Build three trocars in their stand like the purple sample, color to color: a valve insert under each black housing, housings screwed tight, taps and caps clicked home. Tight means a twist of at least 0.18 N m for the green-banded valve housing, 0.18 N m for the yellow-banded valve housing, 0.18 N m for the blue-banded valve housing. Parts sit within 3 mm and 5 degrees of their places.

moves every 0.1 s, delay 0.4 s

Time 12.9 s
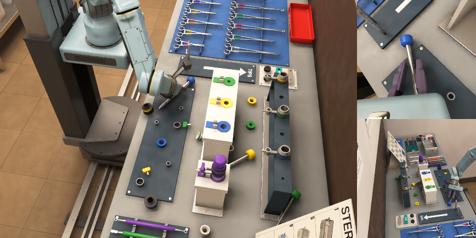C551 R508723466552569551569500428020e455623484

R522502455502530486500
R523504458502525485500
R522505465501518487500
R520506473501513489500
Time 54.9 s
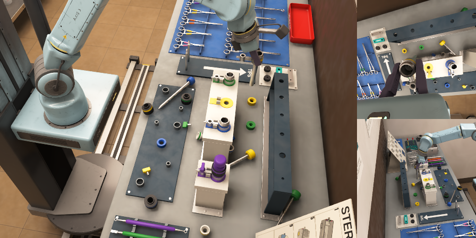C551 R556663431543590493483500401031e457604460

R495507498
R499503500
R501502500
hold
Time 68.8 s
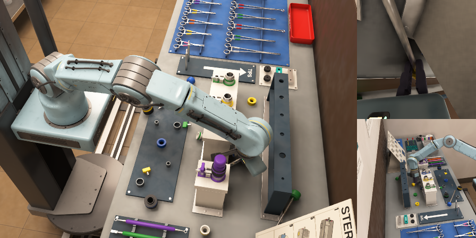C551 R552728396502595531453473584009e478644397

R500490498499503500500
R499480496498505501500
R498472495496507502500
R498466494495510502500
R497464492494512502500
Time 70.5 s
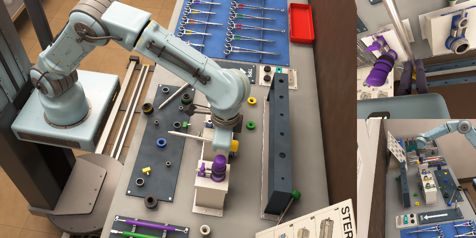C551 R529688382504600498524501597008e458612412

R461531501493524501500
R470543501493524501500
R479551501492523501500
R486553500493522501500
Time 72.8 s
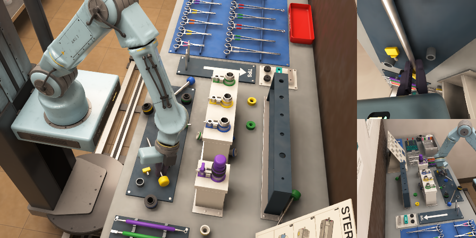C551 R490727381484594471592525531008e464611427

hold
hold
R500500500500500500510
R500500500500500500509
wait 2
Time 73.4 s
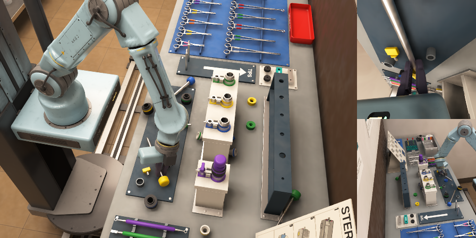C551 R490727381484594471592525531008e464611427

hold
R501500501
R503501501
hold
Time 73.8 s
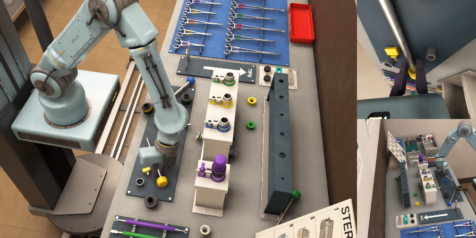C551 R490727381484594471592525531018e464611427

hold
hold
hold
hold
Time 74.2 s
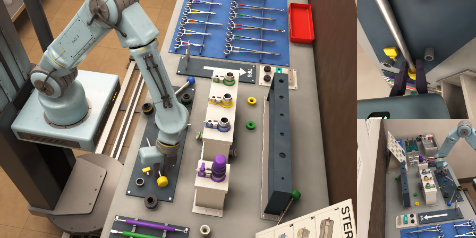C551 R491728381484594471592525531018e464611427

hold
hold
R502492502501502499500
R504484503503504498500
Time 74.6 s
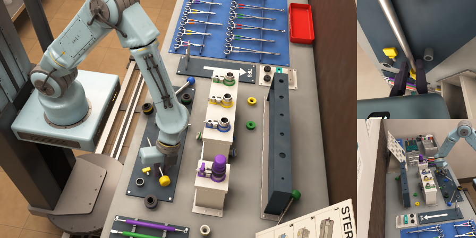C551 R491728381484594471592525531018e464611427

R507475501505507497500
R510470497507510496500
R515465488510515494500
R519462478512520493500
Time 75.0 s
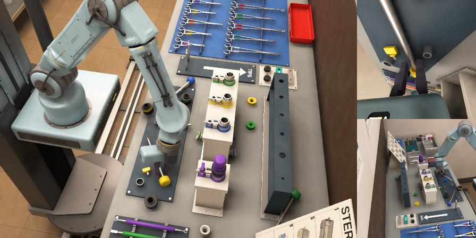C551 R492725382484595472593524529018e463610427

R522465469511523494500
R523468464510525494500
R524474461507527495500
R525479457503528496521
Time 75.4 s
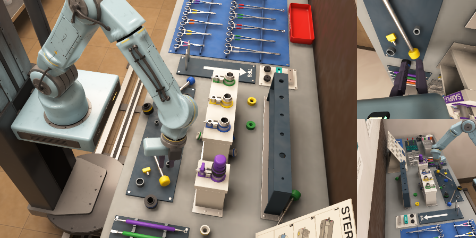C551 R497711378487598487598514513018e455606423

R527486455500528496500
R526493455498526497500
R524502458497523497500
R522513463497518498500
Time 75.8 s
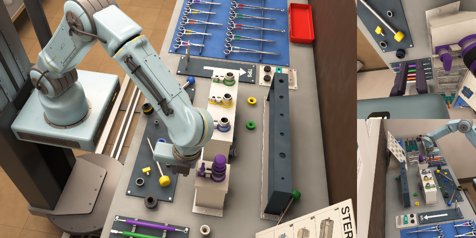C551 R508698362494600503597507475018e455610413

R517526470498512499500
R513538478499506499500
R508544486
R504543492
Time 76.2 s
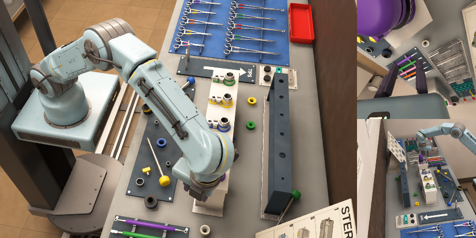C551 R519696344499600502581502442039e464622403

R502530497
R500513500
R500503501
R500501500
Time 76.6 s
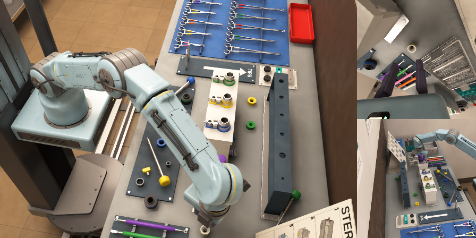C551 R524712335500600501576501435039e471636395

R500501500
hold
hold
R501505500
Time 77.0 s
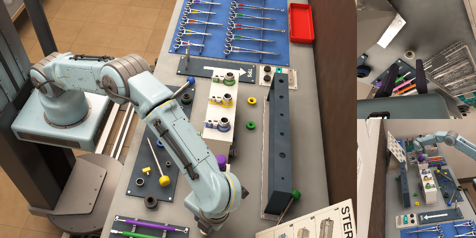C551 R524718335500600501576500435039e473640393

R501511500
R501515500
R500515500
R500514500
R499511501
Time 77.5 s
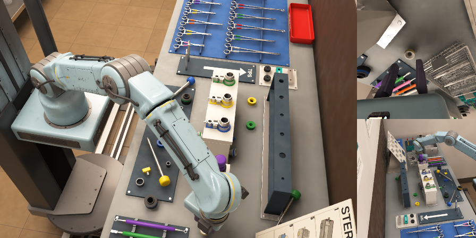C551 R524719335500600501576500435039e473640393

R499506501
R500501500
hold
hold
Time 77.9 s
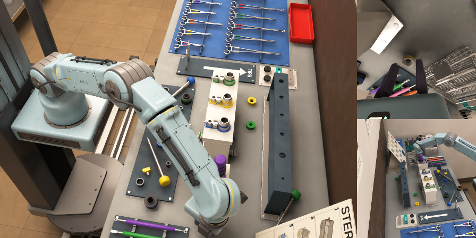C551 R524725335500600501576500435039e474643392

R499502501
R497503502499500500461
R498502502
hold
hold
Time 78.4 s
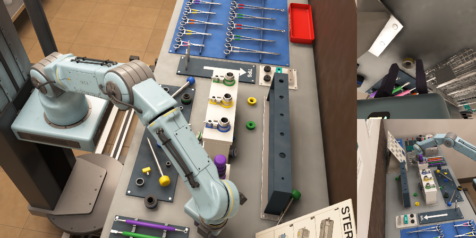C551 R524727335500600501576500435039e474643392

hold
hold
hold
hold
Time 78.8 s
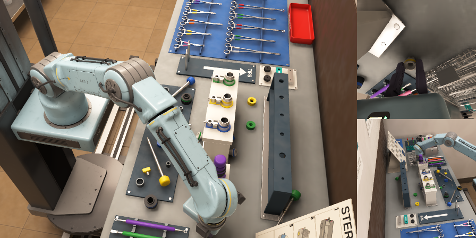C551 R523728336500600500576500435025e474642393

R500496500e497498497
R500490500
R499476501
R499464505
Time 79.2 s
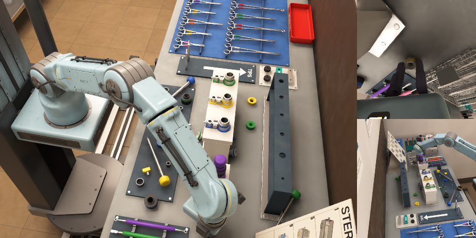C551 R523728336500600500576500435024e474643393

R498453510500498502500
R496450515500496504500
R495451522500495505500
R494454529500493505500
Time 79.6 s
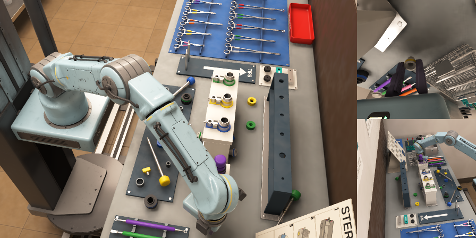C551 R523720336500600500576500435024e472640393

R493460536500492505500
R492464542500491505500
R492470545501491504500
R495476545501491503500
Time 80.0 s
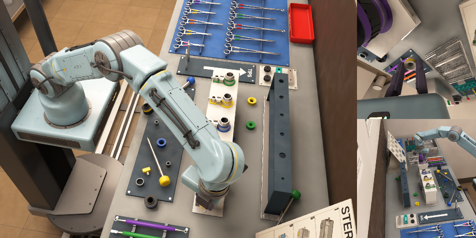C551 R521699344495600499580504440024e469629401

R501480549501491502500
R506483554501490501500
R511489555502490499500
R516493555502490497500
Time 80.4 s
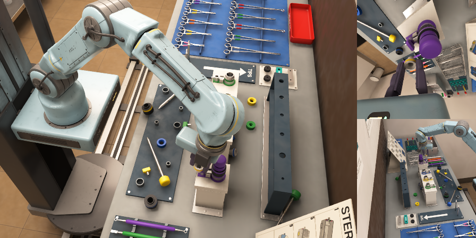C551 R518684362489599499587509452024e464615414

R521497553502490496500
R525501553502491496500
R527504550501492495500
R528506549501493495500
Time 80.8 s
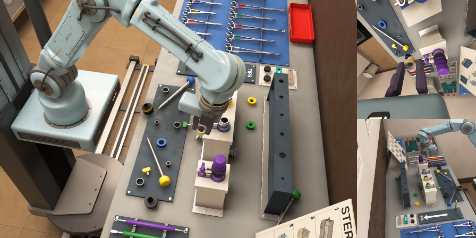C551 R521677386490599498593509466024e458607427

R527509547501495497500
R525512543501497498500e513508511
R519514534
R513514524
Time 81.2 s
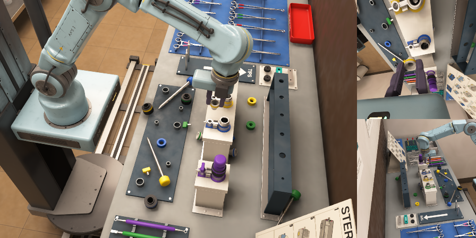C551 R532678409497600500598503479024e459605435

R507512513
R503508505
R500503500
hold
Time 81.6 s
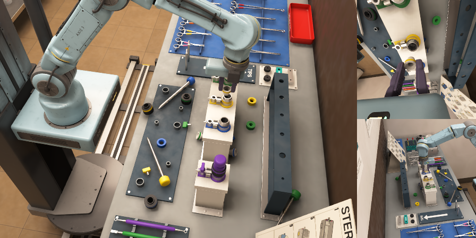C551 R541683426499600500598501482024e464608441

hold
hold
hold
R500503500
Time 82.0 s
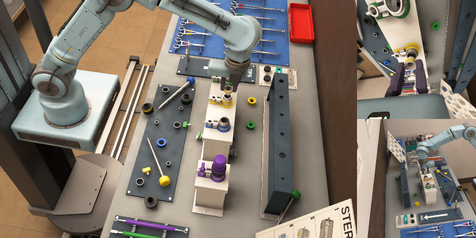C551 R543686428499600501598501482024e466609442

R500506500
R501508501
R501508501
R500507500
R500507499
R500506500
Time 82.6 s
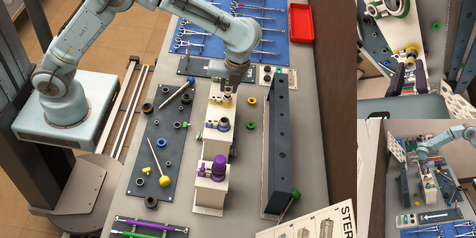C551 R543687428499600500598501482024e466610442

R500504500
hold
hold
R500502500
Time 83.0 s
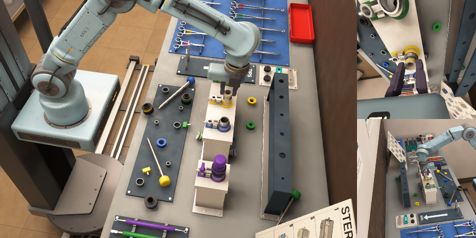C551 R543690428499600500598501482024e467611442

R500500500500500500510
R500500500500500500508
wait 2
R501499500
R501495499
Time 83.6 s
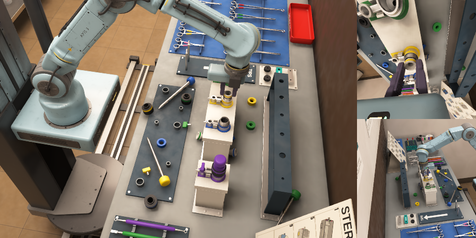C551 R543691428499600500598501482024e467611442

R501491499
R497493500
R494499501
R495501501
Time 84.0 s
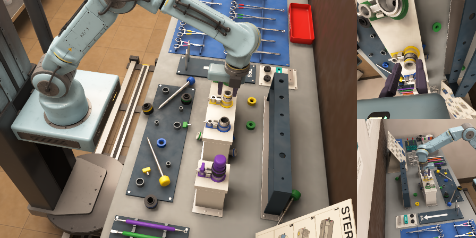C551 R543690428499600500598501482032e467611442

hold
hold
R500500500500500500481
hold
